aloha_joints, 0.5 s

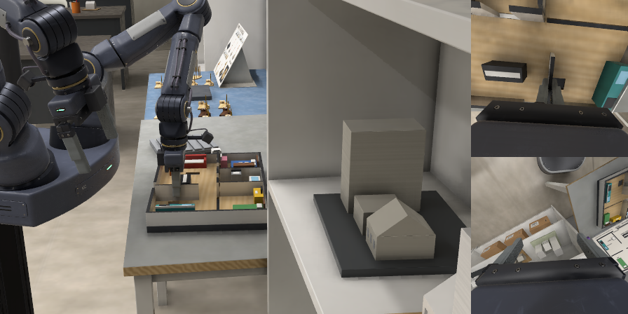R joints -5 -2 -30 104 -4 65 -25, 369 -370 339, 19 21 -96, 0 98 21, 110. L joints 19 54 31 128 -88 44 -77, 330 133 52, 0 0 -100, 27 -96 0, 5. Torso joints 590. Base. Camera 888 -1392 709, -24 91 -33, 97 25 -2
[0.327, 0.939, 0.537, 2.241, -1.535, 0.776, -1.339, 0.05, -0.084, -0.038, -0.518, 1.812, -0.069, 1.131, -0.430, 1.00, 0.590, 0.000, 0.000, 0.000]

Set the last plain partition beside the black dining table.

[0.324, 0.957, 0.524, 2.234, -1.555, 0.772, -1.328, 0.00, -0.084, -0.038, -0.518, 1.811, -0.069, 1.131, -0.430, 1.00, 0.590, 0.000, 0.000, 0.000]
